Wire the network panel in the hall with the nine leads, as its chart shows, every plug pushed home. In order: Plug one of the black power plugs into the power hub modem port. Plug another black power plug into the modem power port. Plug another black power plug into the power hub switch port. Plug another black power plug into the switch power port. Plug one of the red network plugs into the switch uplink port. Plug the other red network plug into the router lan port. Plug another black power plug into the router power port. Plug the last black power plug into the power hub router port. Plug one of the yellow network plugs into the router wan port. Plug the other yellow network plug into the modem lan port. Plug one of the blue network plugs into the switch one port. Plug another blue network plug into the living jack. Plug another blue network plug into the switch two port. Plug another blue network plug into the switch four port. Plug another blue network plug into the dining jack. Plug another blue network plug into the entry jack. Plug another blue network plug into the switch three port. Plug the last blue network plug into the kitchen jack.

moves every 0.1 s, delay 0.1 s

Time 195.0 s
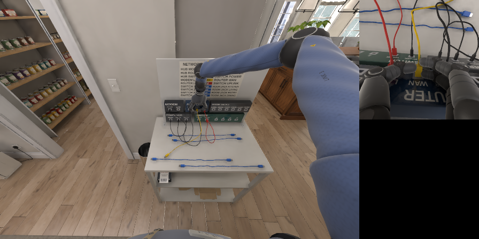C542 R534655446500600509400500499007t500483658i515509660m485515660e601524363 E500542

Rt500497500i500509500m500503500
Rt500496500i500510500m500504500
Rt500496501i500509501
Rt500496501i500504501
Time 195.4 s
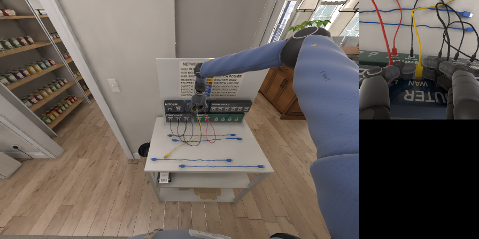C542 R534655445500600509400500499015t500481658i515519660m485519660e601524363 E500542

Ri500501500
R500498498t500496501i500499500
R500493495t500496502e502496498
R500487490t500493502i500502500m500502500
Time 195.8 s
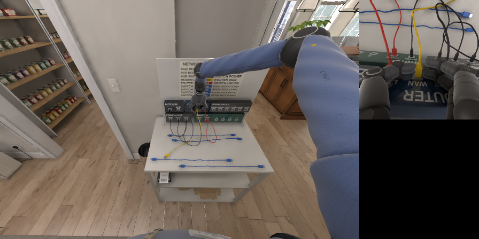C542 R534654445500600509400500499018t500479658i515520660m485520660e602523363 E500542

R497487482500499501500i500502500
R493490475500495501500t500498500
R488496473500489500500t500502499
R484501474500484500500
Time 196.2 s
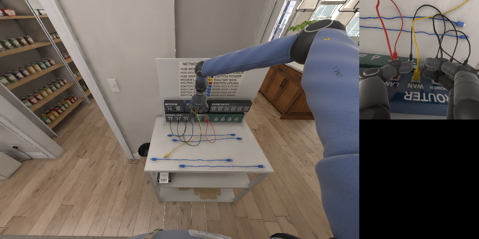C542 R533650437499600510400500494024t500474659i515521660m485521660e605520361 E500542

R481505476499482500500e496498501
R481507478499482500500e493498502
R480506478499481500500
R480504478500481500500
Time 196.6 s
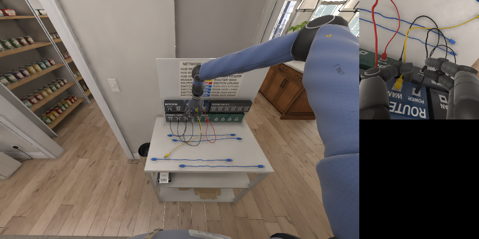C542 R524653426497600508407500464022t500477658i515522660m485521660e604517360 E500542

R479501479500481500500
R478500478500481500500
R477499479499482500500
R477498480499482500500e490494502
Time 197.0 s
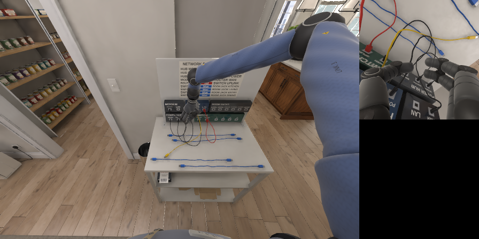C542 R516654418495600508418500442022t500477658i515522660m485521660e602516361 E500542

R477497479500481501500e488493502
R478496479500481500500
R478495479499482500500
R477494481499482500500
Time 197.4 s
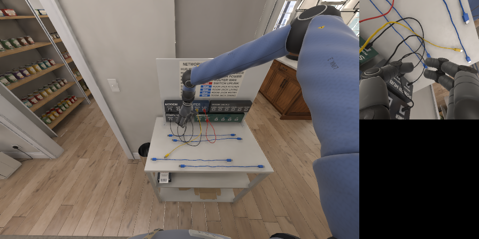C542 R505653409493600505441500420022t500477658i515522660m485521660e595512362 E500542

R478494481500481500500
R478494480500481500500
R478495480500482500500e485493501
R477496479499482500500e483494502
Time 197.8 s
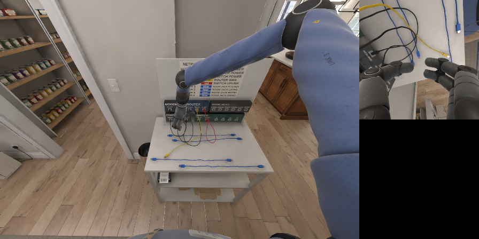C542 R496651401492600503465500406022t500477658i515522660m485521660e588508362 E500542

R477497480499482500500e483495502
R478499480500481500500e483497503
R479502479500481500500e483499503
R479505478500481501500e482502504
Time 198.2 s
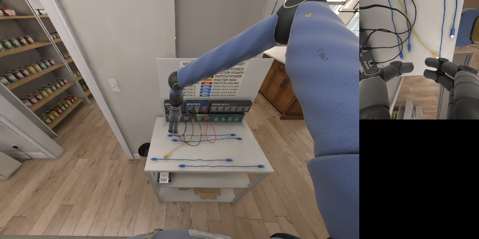C542 R487651392492600501493500400022t500477658i515522660m485521660e581505363 E500542

R480509479499482500500e482502504
R482512479499482500500
R484516480500481500500
R486518482500482500500
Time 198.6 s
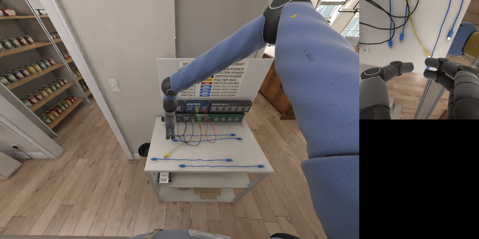C542 R480657384492600498521500402022t500477658i515522660m485521660e572506365 E500542

R489520484500482500500
R491522485500481501500
R492524486500481501500e485514506
R493525487500482500500e489522508
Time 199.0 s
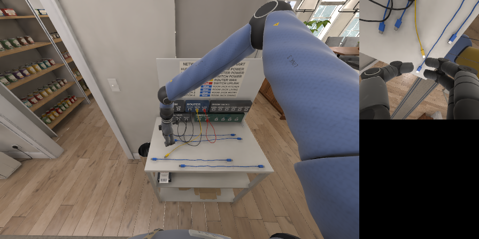C542 R476667377493600496548500412022t500477658i515522660m485521660e565511367 E500542

R493524488500482500500e495529509
R494526487500482500500e492527508
R494525488501482500500
R494525489501482500500e490524506
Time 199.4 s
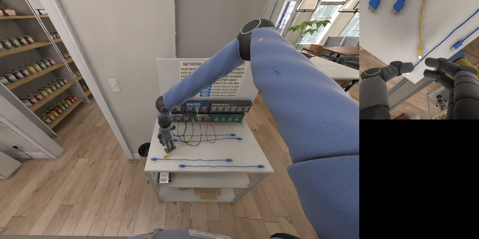C542 R474677373494600494567500426022t500477658i515522660m485521660e562520370 E500542

R495524491500486500500e499532507
R497520493500492500500e502528506
R498511496501496500500
R499503498
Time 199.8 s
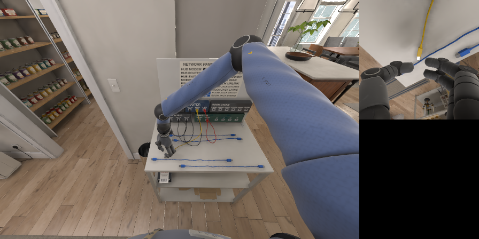C542 R472688370495600494580500440022t500477658i515522660m485521660e559531372 E500542

R499499498500500500500
hold
R499499500
R502504503500502500500
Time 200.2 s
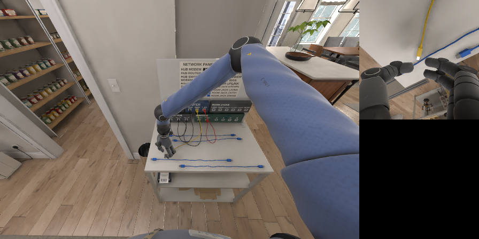C542 R472688370495600494580500440022t500477658i515522660m485521660e559531373 E500542

R505510507500504500500
R507514509500505500500
R508517510500505500500e513524503
R507517507500504500500e517531503
